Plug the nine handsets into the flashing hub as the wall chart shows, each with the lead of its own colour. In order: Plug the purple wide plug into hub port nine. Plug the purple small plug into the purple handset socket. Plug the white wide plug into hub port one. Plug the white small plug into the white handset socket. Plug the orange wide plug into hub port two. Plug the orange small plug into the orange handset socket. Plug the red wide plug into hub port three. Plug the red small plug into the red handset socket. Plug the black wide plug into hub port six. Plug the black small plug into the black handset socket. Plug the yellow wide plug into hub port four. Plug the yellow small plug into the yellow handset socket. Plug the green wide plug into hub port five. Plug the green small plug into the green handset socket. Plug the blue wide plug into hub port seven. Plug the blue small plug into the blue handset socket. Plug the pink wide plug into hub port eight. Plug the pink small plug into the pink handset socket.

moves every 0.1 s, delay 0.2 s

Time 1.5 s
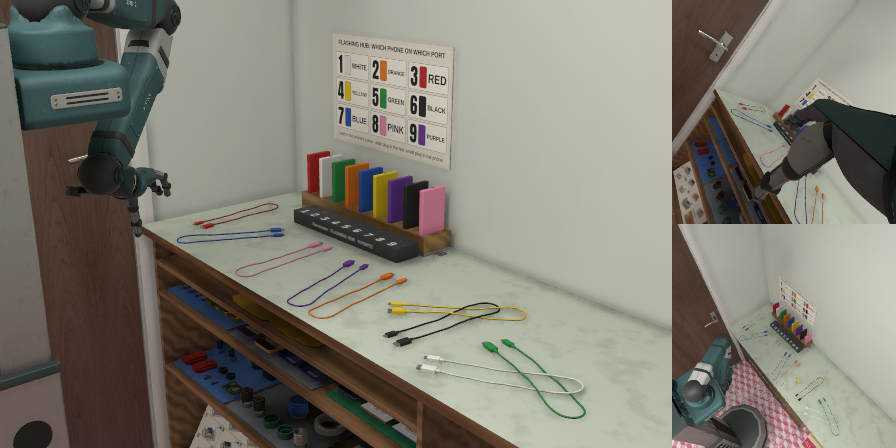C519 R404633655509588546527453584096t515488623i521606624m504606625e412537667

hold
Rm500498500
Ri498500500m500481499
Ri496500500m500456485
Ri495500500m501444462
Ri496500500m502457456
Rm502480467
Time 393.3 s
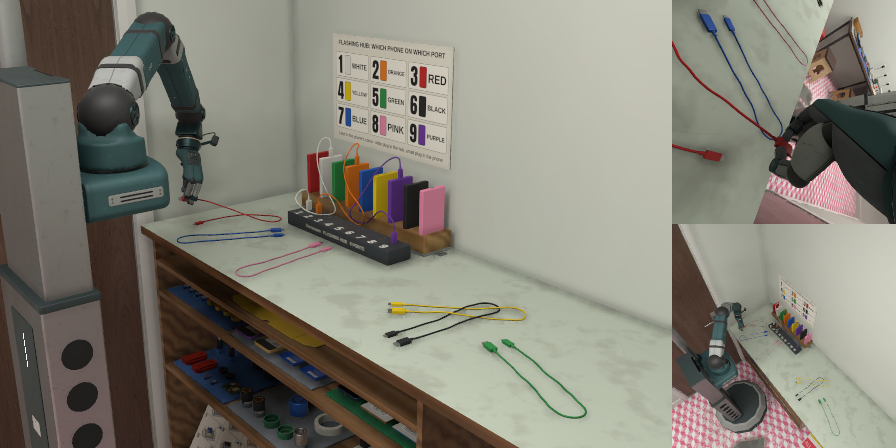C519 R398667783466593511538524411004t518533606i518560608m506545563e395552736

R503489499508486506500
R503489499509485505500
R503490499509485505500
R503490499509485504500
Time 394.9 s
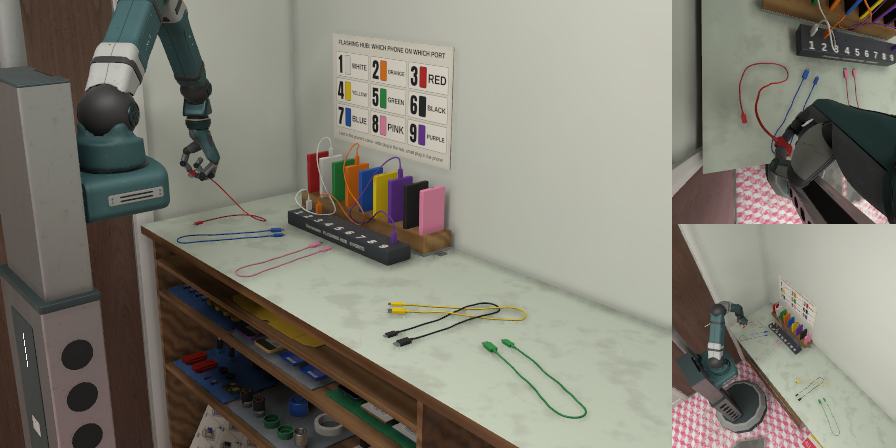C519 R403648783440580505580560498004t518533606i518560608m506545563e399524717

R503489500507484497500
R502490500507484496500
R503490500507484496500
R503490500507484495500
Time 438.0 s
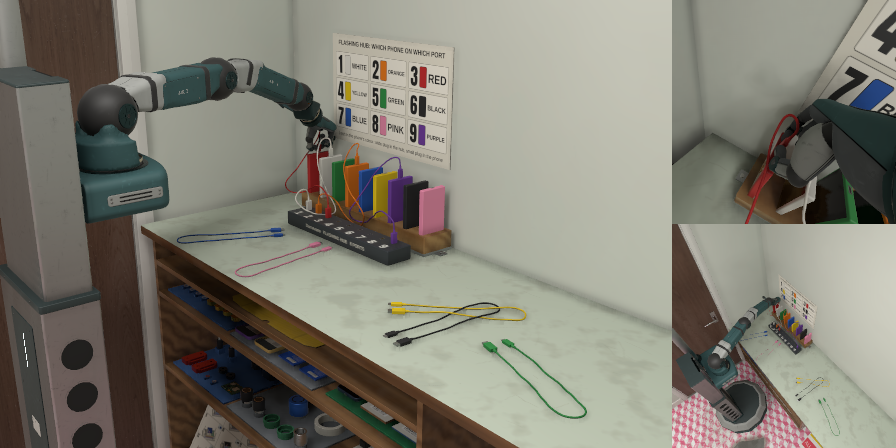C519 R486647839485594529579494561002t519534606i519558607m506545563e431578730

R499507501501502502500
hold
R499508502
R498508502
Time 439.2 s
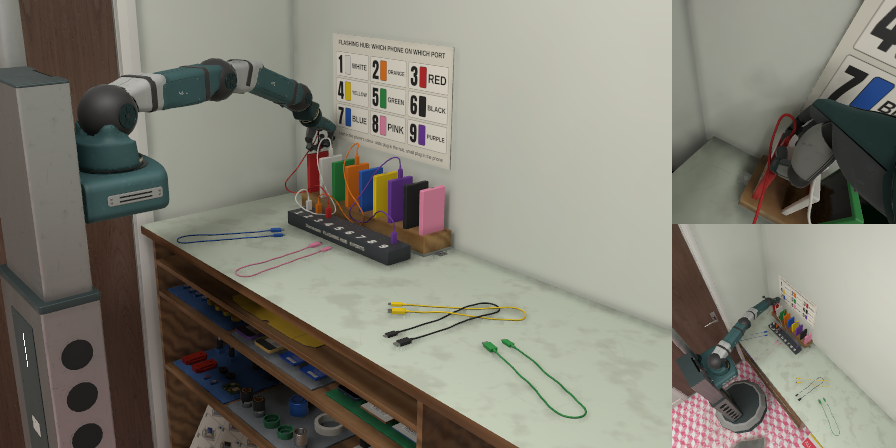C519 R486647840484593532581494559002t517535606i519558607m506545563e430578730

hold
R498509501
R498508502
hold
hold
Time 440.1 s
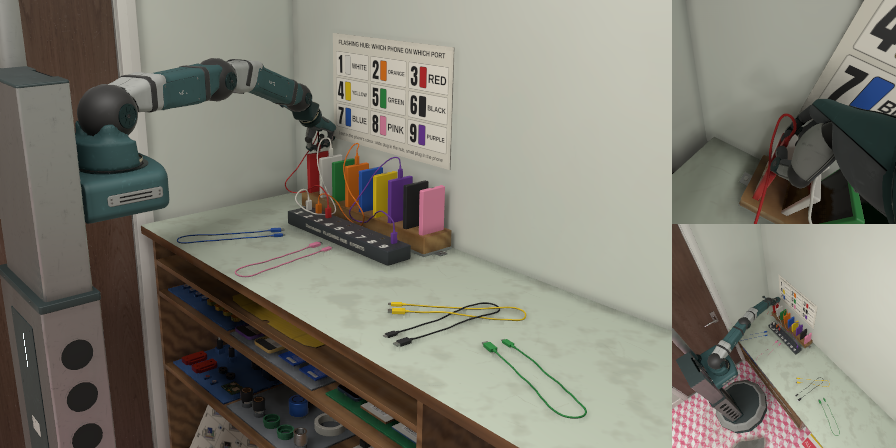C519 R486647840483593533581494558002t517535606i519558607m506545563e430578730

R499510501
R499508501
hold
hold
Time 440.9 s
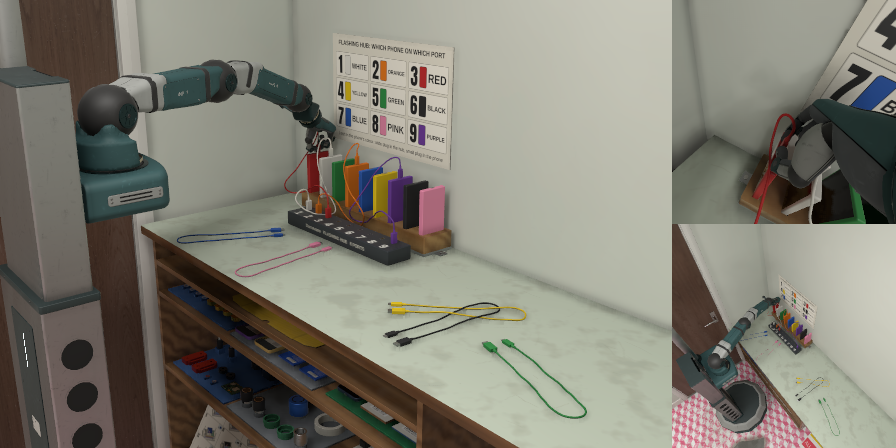C519 R486648840483594531580495559002t517535606i518558608m506545563e430579730

Rt500497500i500503500
hold
hold
R501499500
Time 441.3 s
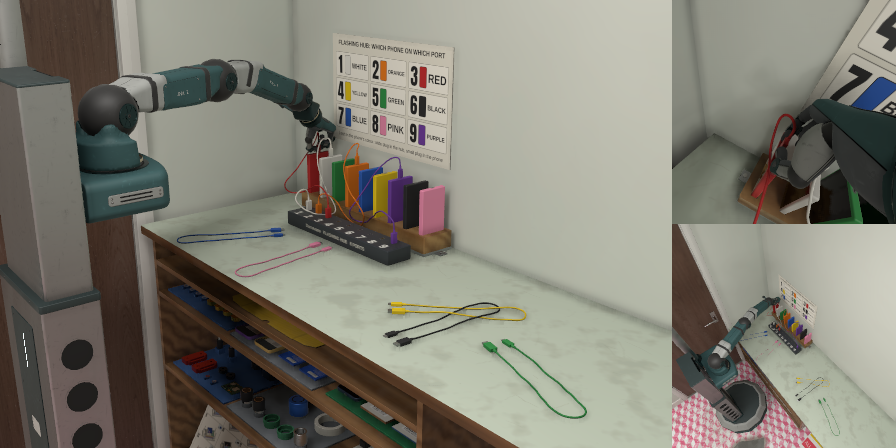C519 R486647840484594530580495560004t517532606i518558607m506545563e430579730

R503493496499500499500t500501500
R505486491
R502474489499500500500i499503500
R497465488
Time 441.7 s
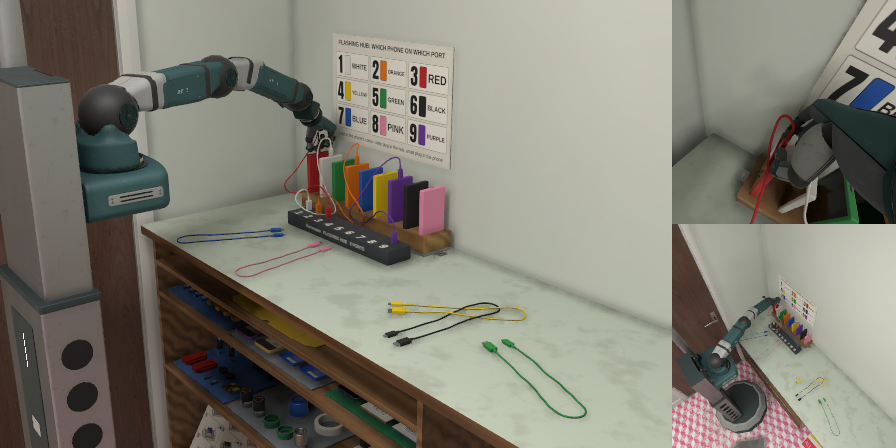C519 R486646838484594529580495560005t517532607i519559607m506545563e431576730

R494462484m500499504
R495463477500501500500t500495501i499505500m500500506
R500475463499502500500t500494501m500500506
R506488452499504500500t501495501m500500506
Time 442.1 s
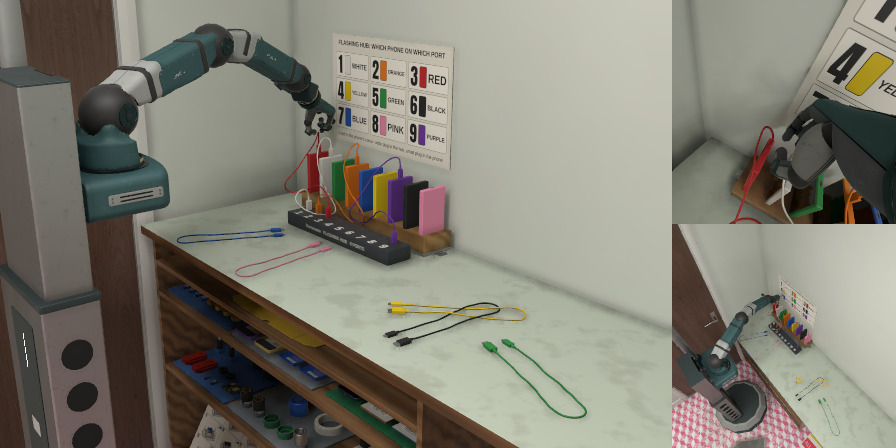C519 R486632832485594529580495560005t517533606i518562607m506544565e430558727

R509496447499505500500t501498499m500500505
R510499446498505500500m500499504
R510500446498505500500t500500499
R510500446498505500500
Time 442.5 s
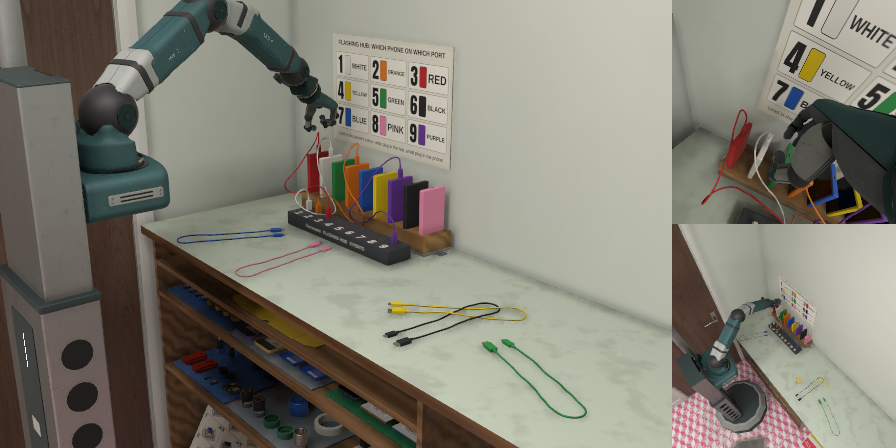C519 R488627812487595530583494555013t517527607i517566607m506544572e429538716

R511503445498506500500m500500501
R512506445499506500500
R511510446499507500500
R511512447498507500500
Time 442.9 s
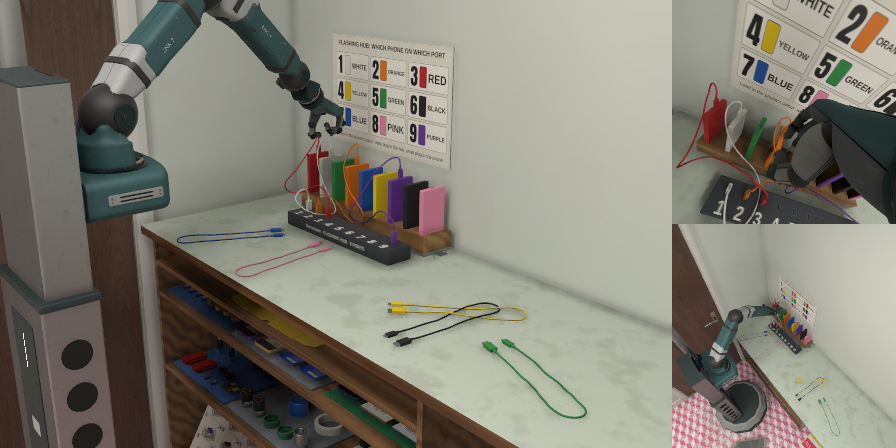C519 R492627789490595529588495548012t517527606i517566607m506543574e429527706

R511514448498507500500
R511516448498507500500
R511516447499507500500
R511516447499508500500
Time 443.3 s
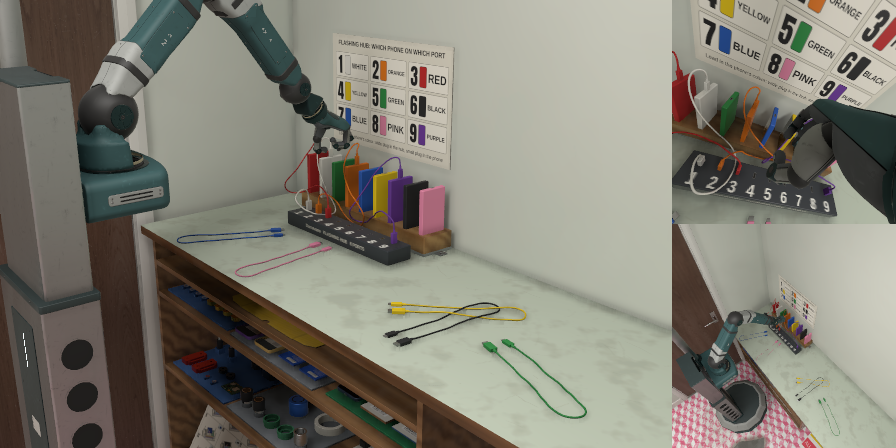C519 R498633764494596529593495537012t517527606i517566607m506543574e431521695

R511515447499508500500
R511515447499508500500
R510515447499509500500
R510515447499509500500
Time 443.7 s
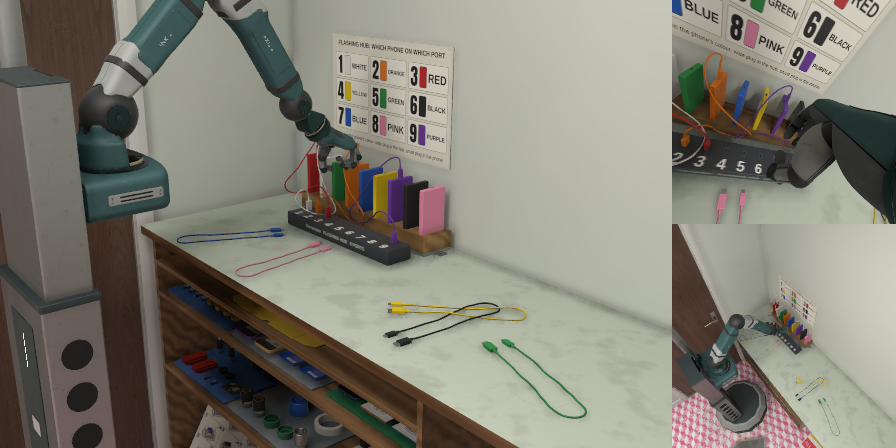C519 R501639744497596528596495527012t517527606i517566607m506543574e434520690

R511515446498509500500
R511516446498510500500
R511516447499510500500
R510515447499510500500
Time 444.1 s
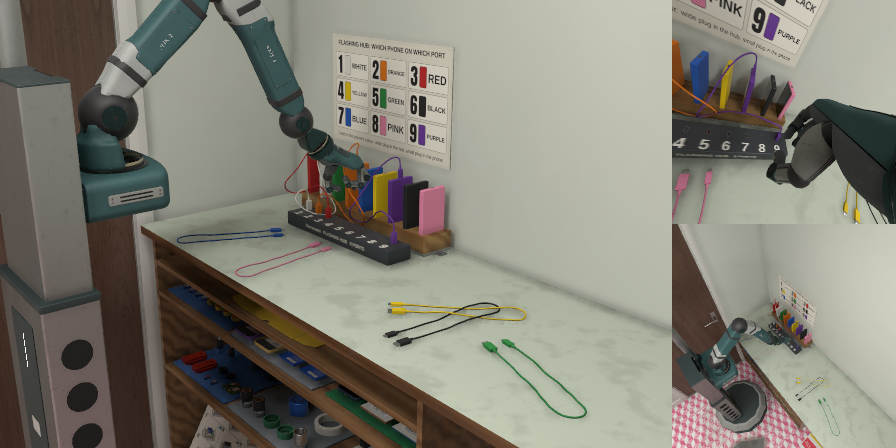C519 R506647720501596527599495512012t517527606i517566607m506543574e440520681

R510515446499510500500
R511515445499511500500
R511516446499511500500
R510516446498511500500
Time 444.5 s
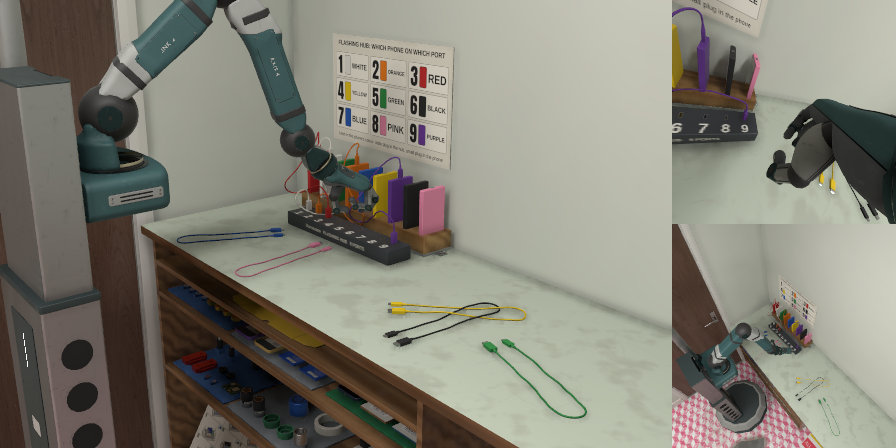C519 R511653697505597525600496496012t517527606i517566607m506543574e446523673

R510515446498510500500
R510515446499511500500
R510515445499511501500
R510515446499510501500
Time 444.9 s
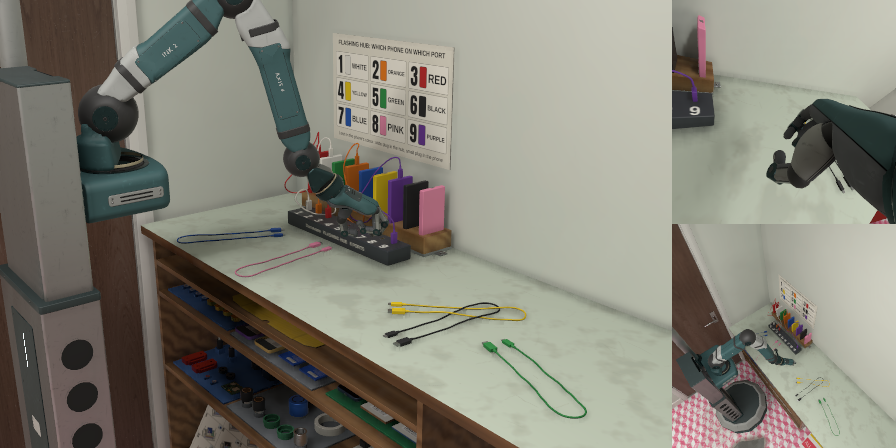C519 R515659678508597523598496483012t517527606i517566607m506543574e451527666

R509515446499510500500
R509515446499510500500
R510515445499510500500
R509515446499510500500
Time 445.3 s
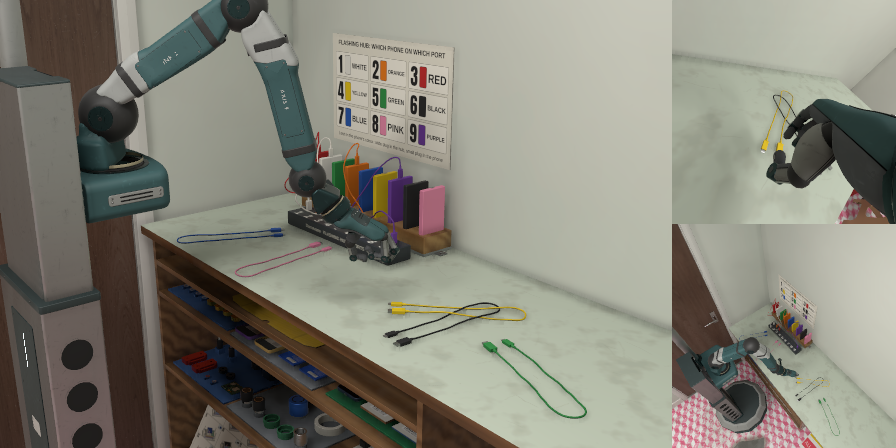C519 R519666656511597520594496467012t517527606i517566607m506543574e456532654

R508515446499510500500
R508515446499509500500
R509514448499508501500
R508513451499508501500
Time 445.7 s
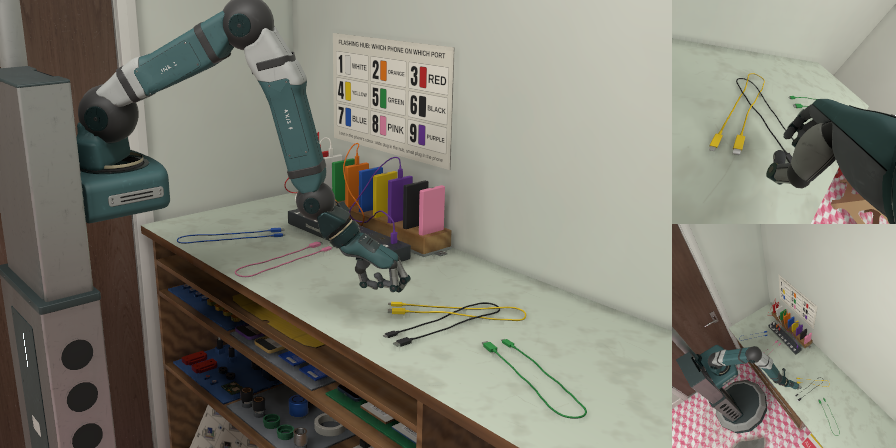C519 R524672634513598518589497454012t517527606i517566607m506543574e459539642

R506511458499507500500
R505510465499505500500
R504507472499504500500
R503506478499503500500
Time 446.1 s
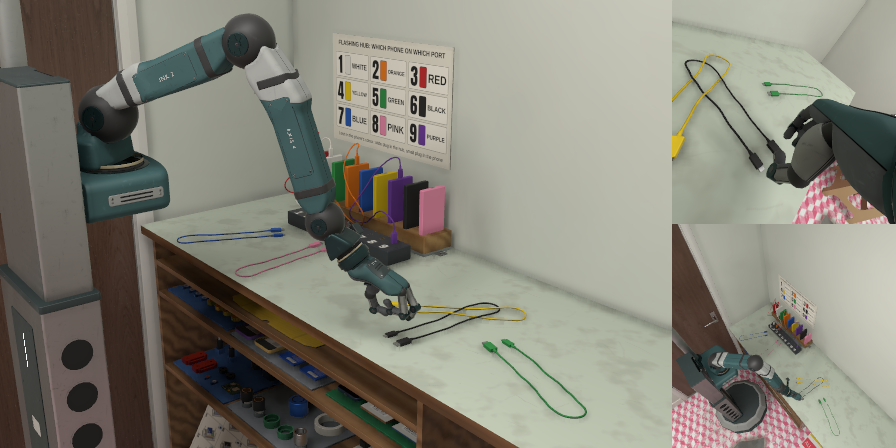C519 R528678613514598515583497444012t517527606i517566607m506543574e461548630

R501503487
R500501495
hold
hold
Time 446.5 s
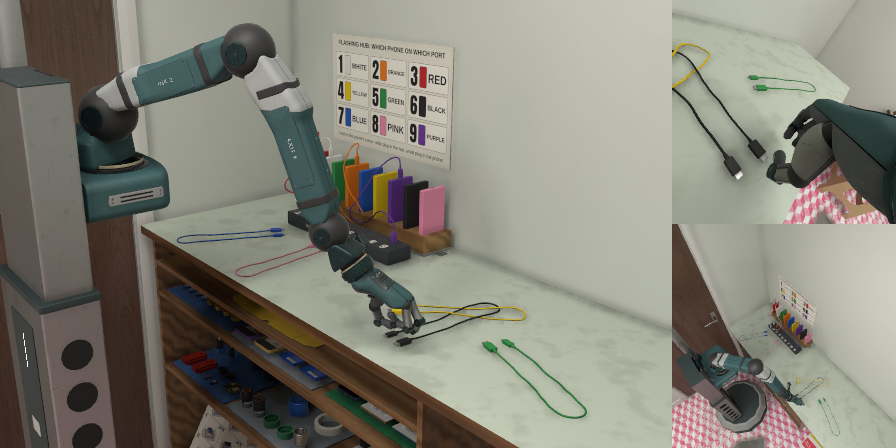C519 R528680607514598514581497442012t517527606i517566607m506543574e461550628

R504507507499496503500i500501500
R509514514498492505500
R509517516498492506500
R507516512499494505500
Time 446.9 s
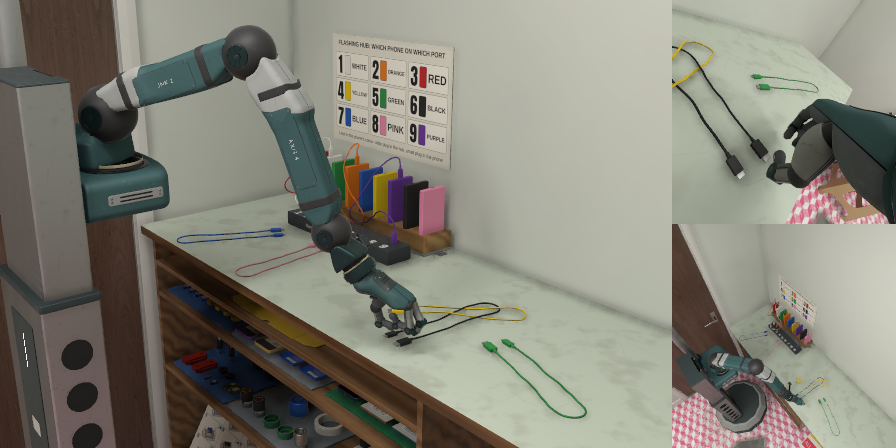C519 R530683610510599513585499447013t517527606i517567608m506543574e462553629

R504513507
R502509504500498501500
R501508502
R500507500
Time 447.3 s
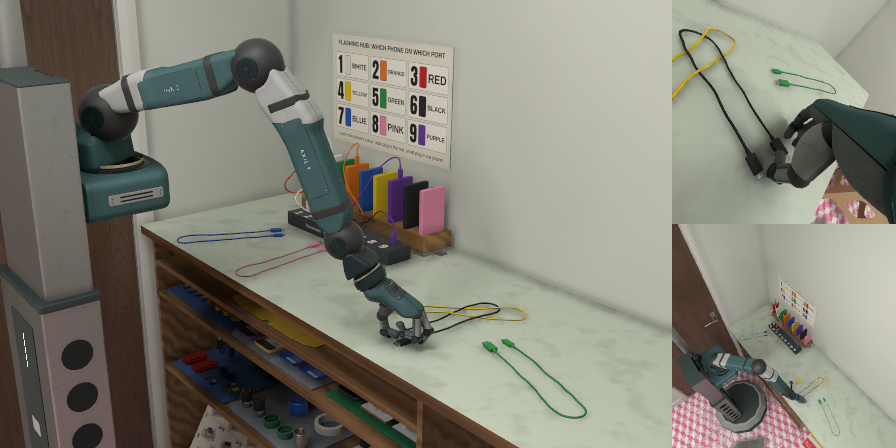C519 R532688613504599513587503451013t517527606i517567608m506543574e464557630

R500505500
hold
R499502500500500500500
Rt500505500i500496501
hold
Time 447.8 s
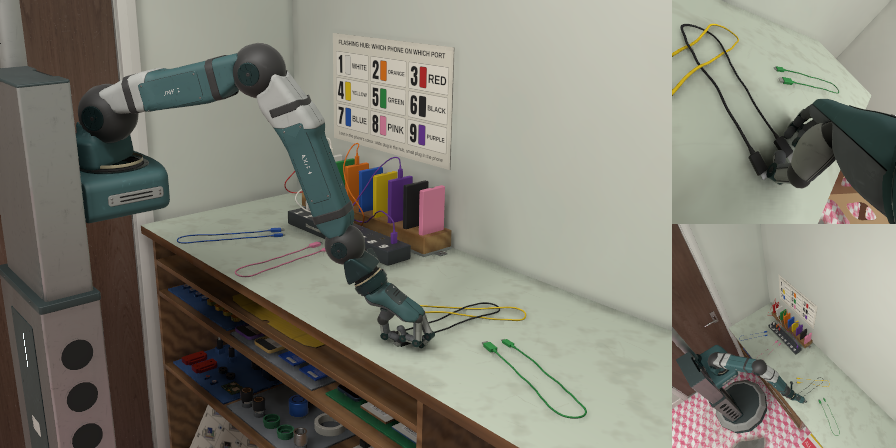C519 R532690613504599512588502452013t517527606i518567607m506543574e465559630

hold
Ri500496501
Ri500496500
Rt500498500i500500501
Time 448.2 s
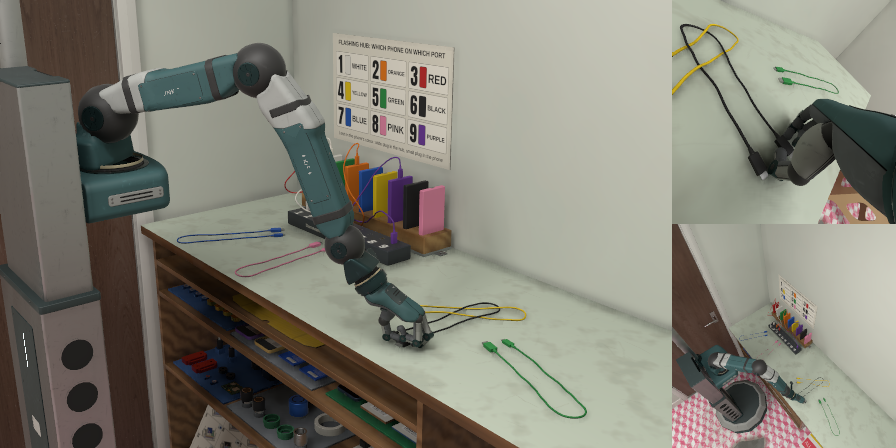C519 R532690613504599512588502452007t517531606i518564607m506543574e465559630

Rt500499499i500499499m500500499
Rt500501499i500498499m500500497
Rt501503499i501497499
Rm500500497
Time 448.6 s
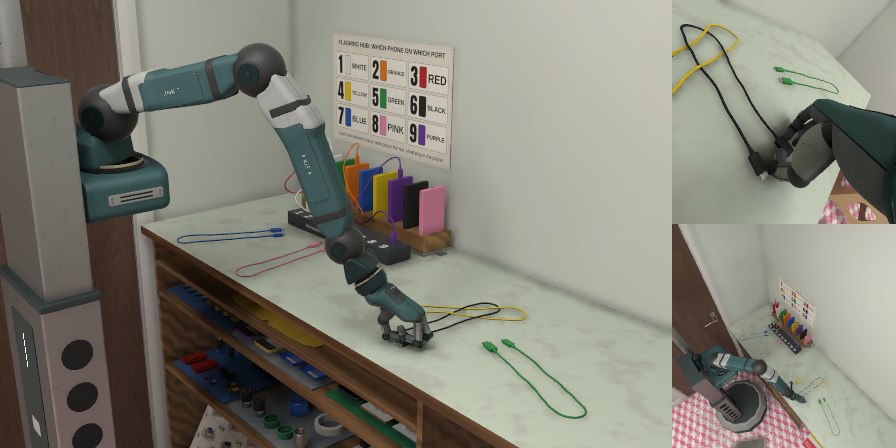C519 R532690613504599512588502452007t517530606i518562607m506543574e465559630

Rm500500497
Ri500497500m500500497
Rm500500497
Rt500502500m500500497
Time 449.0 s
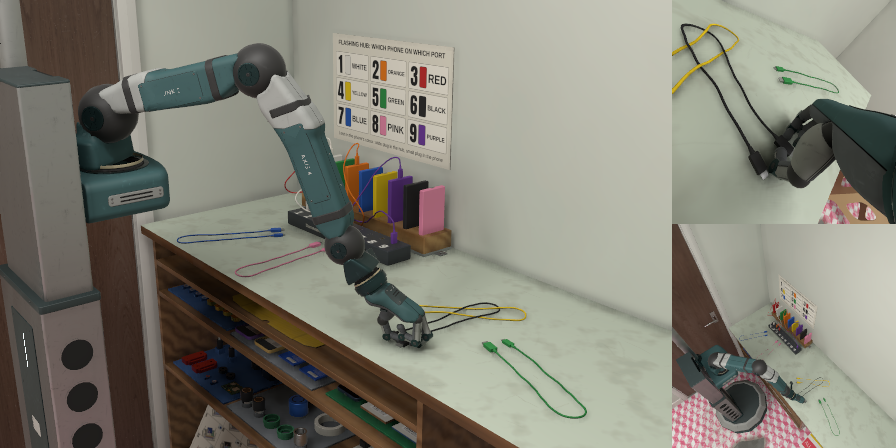C519 R532690613504599512588502452005t518532606i519561606m506543570e465559630

R499500501t500503499m500500497
R499498501
R500496500
R500495500i501496499m500501498
